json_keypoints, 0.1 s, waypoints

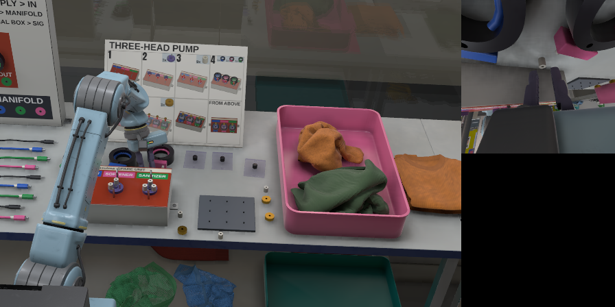R 584 -129 40, -35 -20 -91, 50 -86 0, 19. Camera -809 -322 1177, 79 -3 -61, 1 -100 5
{"arm": {"points": [625.9, -104.8, 149.8, 574.3, -112.4, 40.0, 593.9, -146.3, 40.1]}}

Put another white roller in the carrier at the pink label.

{"arm": {"points": [622.0, -106.8, 141.8, 570.3, -114.4, 32.0, 590.0, -148.3, 32.1]}}
